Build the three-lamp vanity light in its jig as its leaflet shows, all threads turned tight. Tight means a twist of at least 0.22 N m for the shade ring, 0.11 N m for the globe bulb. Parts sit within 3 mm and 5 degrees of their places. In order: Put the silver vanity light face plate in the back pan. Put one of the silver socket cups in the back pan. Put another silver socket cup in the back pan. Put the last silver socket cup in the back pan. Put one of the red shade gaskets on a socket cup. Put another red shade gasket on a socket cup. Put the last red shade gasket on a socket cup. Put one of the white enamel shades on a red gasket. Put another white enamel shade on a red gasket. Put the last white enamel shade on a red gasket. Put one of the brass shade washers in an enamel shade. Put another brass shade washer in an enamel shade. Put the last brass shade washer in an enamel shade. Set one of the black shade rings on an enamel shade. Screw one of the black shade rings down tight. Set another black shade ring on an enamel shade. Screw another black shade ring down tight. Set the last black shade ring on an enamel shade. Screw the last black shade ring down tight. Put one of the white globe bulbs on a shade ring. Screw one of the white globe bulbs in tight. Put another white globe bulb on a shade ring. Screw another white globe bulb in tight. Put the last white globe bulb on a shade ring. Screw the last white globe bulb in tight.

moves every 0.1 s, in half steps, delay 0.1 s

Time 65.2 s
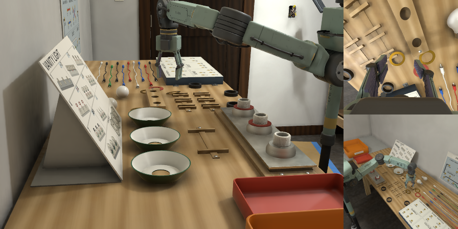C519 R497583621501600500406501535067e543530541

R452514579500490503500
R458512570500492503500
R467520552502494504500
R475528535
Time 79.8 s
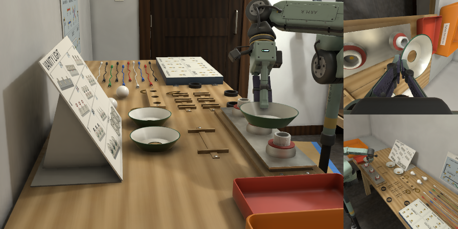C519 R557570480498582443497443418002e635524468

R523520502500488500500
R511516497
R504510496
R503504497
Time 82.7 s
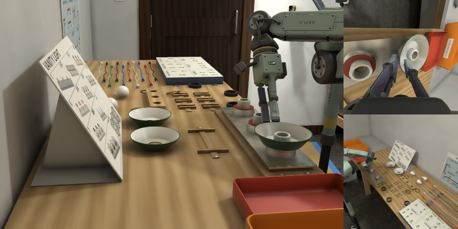C519 R562577484504583445506444417017e635526467

R419480481544484523500e494508497
R398504474554480527500
R386520472562478528500
R385528473563478527500
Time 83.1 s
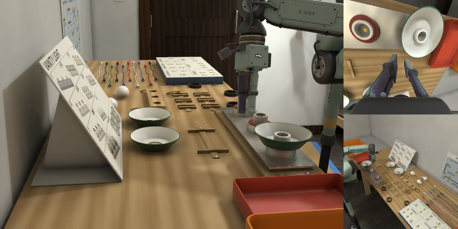C519 R543573480494597475525478406017e632528466

R388530473560478524500
R392528474560478521500
R399526476556480517500
R409526477551482513500
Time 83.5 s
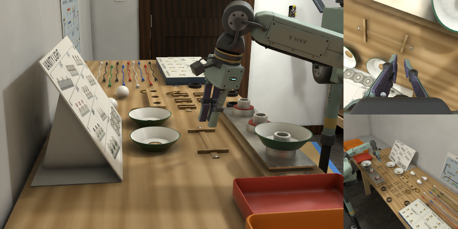C519 R520579474479596518540525412017e620545461

R420524482547484512500
R433524489538486509500
R452524498524490506500
R466526504514494505500
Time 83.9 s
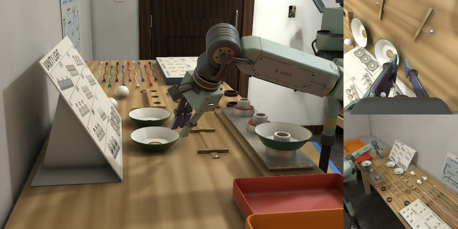C519 R504584471470584545546554429017e608557462

R480522506
R490516507
R496508507
R497504503
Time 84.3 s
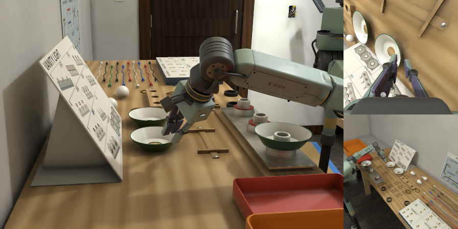C519 R500588472468582548546557432017e605561462

hold
R500502500
hold
hold
R507506513500482500500
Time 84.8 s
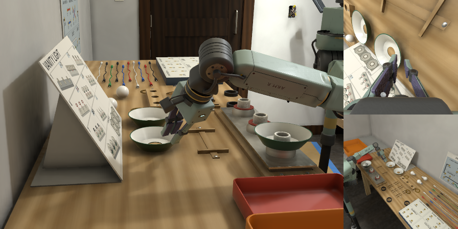C519 R500588473468582547546557432017e605562462

R513514527501464499500
R515516531501456499500
R511516529500458500500e554512493
R503522525500472500500
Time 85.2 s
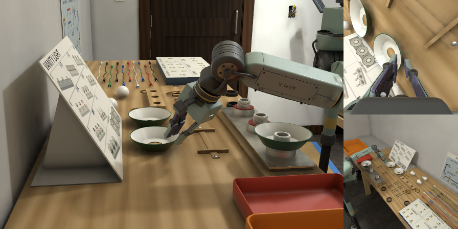C519 R503591478457582538562557446017e614563461

R493526519
R492524512
R492514509500500500483
R496506504
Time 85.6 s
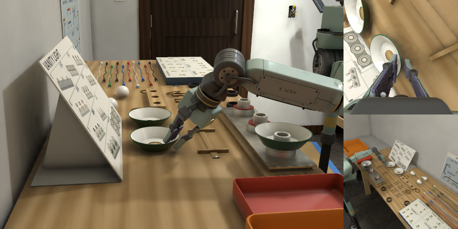C519 R502596481454582534566557452017e618566460

hold
hold
hold
hold
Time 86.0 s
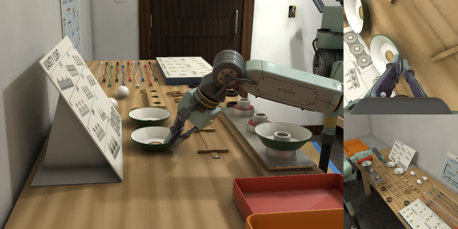C519 R501596482454582534567557452006e617566460

hold
hold
R507474507501504501500
R519448518501514501500
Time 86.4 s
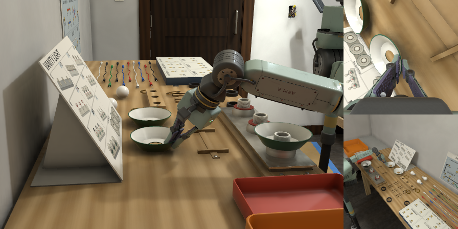C519 R501596482454582534566557452005e617566460

R545438540500538500500
R569444563500562500500
R583448576500574500500
R584450577500576500500
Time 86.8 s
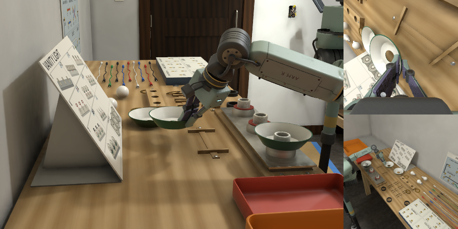C519 R513583492468582547547557433005e618563460

R585450579501578499500
R587452580501578499500
R583458576501574499500e483460503
R580466570501570499500e490436504
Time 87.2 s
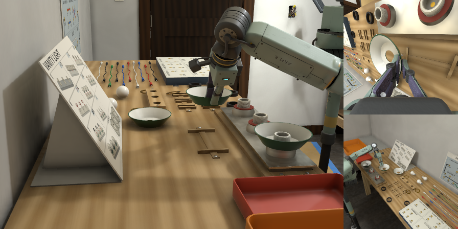C519 R531573508497582557504557418005e615560461

R571480562501562499500e496442504
R556496551501550499500e496460504
R545510540501538499500e497478503
R535518530501526499500
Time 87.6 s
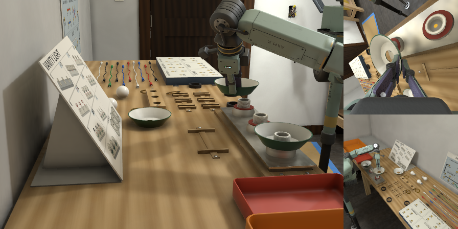C519 R544570520521582553471557423005e613549461

R523518519
R513514510501504499500
R507510504
R503506503
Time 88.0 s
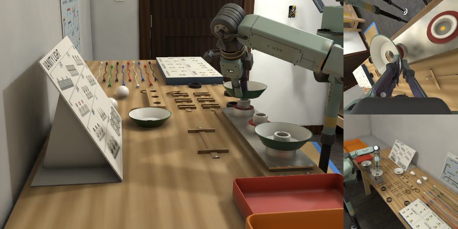C519 R549574524526582551464557426005e614549461

hold
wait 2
R499508501
R499518501501500501500
R499522501
